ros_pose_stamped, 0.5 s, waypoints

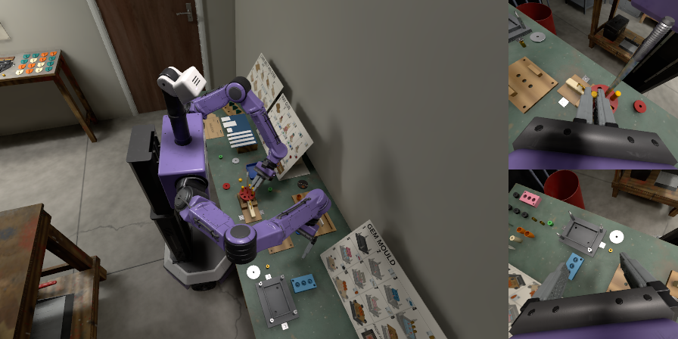R 433 -407 205, -40 -39 -83, -70 72 0, 94. L 336 -66 130, -60 -47 -65, -62 79 0, 10. Base. Camera 183 -779 1171, 13 62 -78, 99 -16 4
right_pose: {position: {x: 0.4328, y: -0.4073, z: 0.2051}, orientation: {x: 0.359, y: -0.886, z: 0.112, w: 0.271}}
right_gripper: {position: 0.0939}
left_pose: {position: {x: 0.3360, y: -0.0663, z: 0.1300}, orientation: {x: 0.297, y: -0.857, z: 0.137, w: 0.398}}
left_gripper: {position: 0.0101}
base: {forward: 0.0000, left: 0.0000, turn_left: 0.000}

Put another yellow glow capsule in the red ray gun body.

right_pose: {position: {x: 0.4321, y: -0.4067, z: 0.2053}, orientation: {x: 0.359, y: -0.884, z: 0.113, w: 0.276}}
left_pose: {position: {x: 0.3337, y: -0.0680, z: 0.1260}, orientation: {x: 0.300, y: -0.856, z: 0.139, w: 0.397}}
left_gripper: {position: 0.0003}
base: {forward: 0.0002, left: 0.0000, turn_left: 0.000}
